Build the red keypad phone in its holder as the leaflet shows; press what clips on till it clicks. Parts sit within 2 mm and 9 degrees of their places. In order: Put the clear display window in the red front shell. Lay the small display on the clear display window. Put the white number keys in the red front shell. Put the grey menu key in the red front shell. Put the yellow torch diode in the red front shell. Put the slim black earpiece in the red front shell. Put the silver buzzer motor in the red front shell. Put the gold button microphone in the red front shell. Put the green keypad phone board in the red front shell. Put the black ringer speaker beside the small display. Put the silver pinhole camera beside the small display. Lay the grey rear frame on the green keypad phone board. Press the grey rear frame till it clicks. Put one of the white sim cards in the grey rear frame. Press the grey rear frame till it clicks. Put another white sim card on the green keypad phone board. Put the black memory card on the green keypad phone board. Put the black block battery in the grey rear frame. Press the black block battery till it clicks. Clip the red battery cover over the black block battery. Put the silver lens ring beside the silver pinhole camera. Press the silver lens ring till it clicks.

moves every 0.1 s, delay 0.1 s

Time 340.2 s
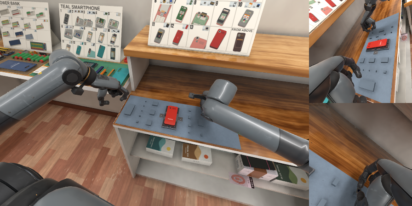C546 R554620357499600500530500595000t517534608i525556610m506544570r487541563e603576262 L458602348499600499414499448025t517482608i527425609m506456575r487460567e381575271

R461494503500502500500
R458495503500502500500e476499521
R458497502500502500500e475497521
R458499502500502500500
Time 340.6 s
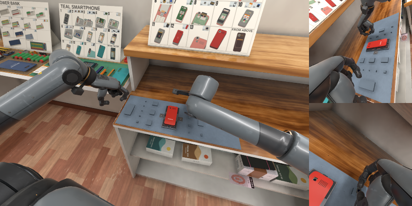C546 R537618358499600500533500594000t517534608i525556610m506544570r487541563e593576271 L458602348499600499414499448025t517482608i527425609m506456575r487460567e382575271

R459502502500502500500
R465504502
R474505502500501500500
R486505501
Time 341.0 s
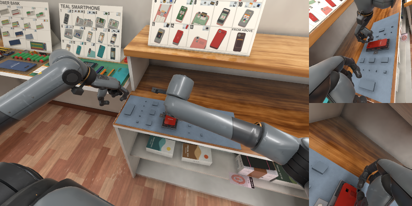C546 R521619359499600499535501594000t517534608i525556610m506544570r487541563e582577277 L458602348499600499414499448025t517482608i527425609m506456575r487460567e382575271

R495505500
hold
hold
hold
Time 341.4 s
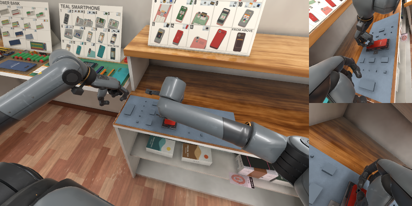C546 R519621359499600500536501593000t517534608i525556610m506544570r487541563e581578277 L458602348499600499414499448025t517482608i527425609m506456575r487460567e382575271

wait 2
R500502500501500501500
R500504500502500501500
R500504499
R500502500t500501499i500498498
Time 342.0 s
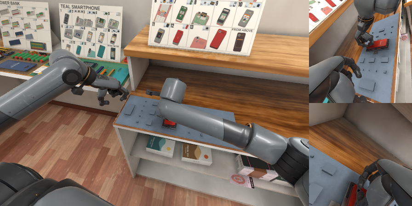C546 R518622359498600501536500593000t517534608i525556610m506544570r487541563e581579277 L458602348499600499414499448025t517482608i527425609m506456575r487460567e382575271

R500501500i500499500
Rt500499500i500501500
Rt500499500i500502500
R501500500t500497500i500504500
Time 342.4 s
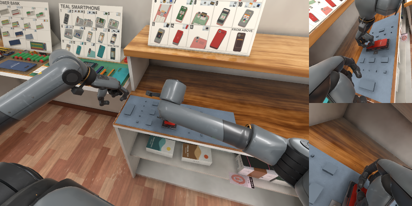C546 R518622359498600501536499593000t517534608i525556610m506544570r487541563e581579277 L458602348499600499414499448025t517482608i527425609m506456575r487460567e382575271

Rt500496500i501506500m500500502r500499502
Rt500498500m500500503r500499503
Ri500503499m500500504
Rr500500502
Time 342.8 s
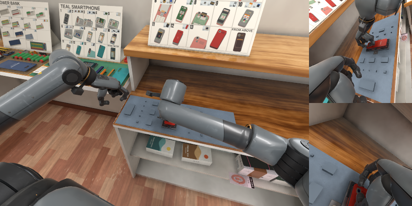C546 R519622359498600501536500593006t517530608i525562610m506544572r487540565e581579277 L458602348499600499414499448025t517482608i527425609m506456575r487460567e382575271

R500498500
R500495500m500500501
R500490500
R500487500
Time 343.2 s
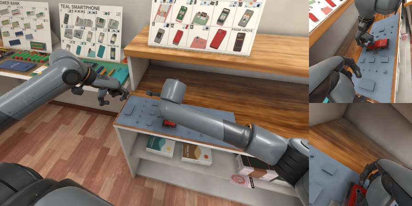C546 R519621359498600501536500593006t517531608i525562609m506544575r487540566e582578277 L458602348499600499414499448025t517482608i527425609m506456575r487460567e382575271

R500491500
hold
hold
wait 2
R499501499500500499500t500505500i499495500
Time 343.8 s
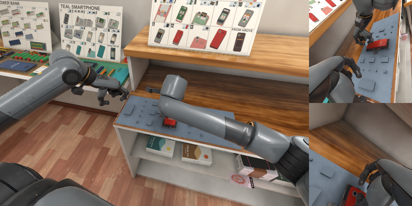C546 R519618360498600501536499593006t517531608i525562609m506544575r487540566e582577277 L458602348499600499414499448025t517482608i527425609m506456575r487460567e382575271

R499503499499500498500
R499504500
R500504500t500503500i499495500e500498501
R500504500i499495500
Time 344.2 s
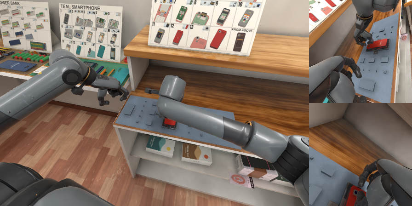C546 R518619359500600500536500593000t517535608i525557609m506544575r487540566e581577278 L458602348499600499414499448025t517482608i527425609m506456575r487460567e382575271

R501504500t500503500i499495500
R500504500t500504500i499496500
R500503500t500504500
Rt500505500
